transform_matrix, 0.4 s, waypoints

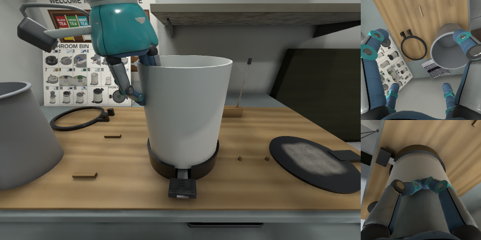R 384 67 184, 13 -9 -99, 96 -24 15, 0, tips 0 -5 122, 6 0 123, 0 9 122, -9 0 121. L 424 269 386, 22 0 -98, -89 -42 -20, 116, tips 0 64 123, 65 0 123, 0 -65 123, -65 0 123. Base. Head 0 32. Camera 166 0 272, 85 0 -52, 0 -100 0
right matrix: 0.253 0.959 0.128 0.384 0.966 -0.243 -0.088 0.067 -0.053 0.146 -0.988 0.184; gripper: 0.000; thumb: 0.000 -0.005 0.122; index: 0.006 0.000 0.123; middle: 0.000 0.009 0.122; ring: -0.009 0.000 0.121
left matrix: 0.410 -0.885 0.220 0.424 -0.907 -0.421 -0.004 0.269 0.096 -0.198 -0.976 0.386; gripper: 0.116; thumb: 0.000 0.064 0.123; index: 0.065 0.000 0.123; middle: 0.000 -0.065 0.123; ring: -0.065 0.000 0.123
base: 0.000 0.000 0.000
head: 0.000 0.550

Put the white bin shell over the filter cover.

right matrix: 0.250 0.961 0.117 0.384 0.966 -0.241 -0.091 0.067 -0.060 0.136 -0.989 0.183; gripper: 0.011; thumb: 0.000 -0.013 0.122; index: 0.014 0.000 0.123; middle: 0.000 0.016 0.122; ring: -0.017 0.000 0.122
left matrix: 0.407 -0.888 0.213 0.424 -0.909 -0.417 -0.001 0.270 0.090 -0.194 -0.977 0.386
base: 0.001 0.000 0.000
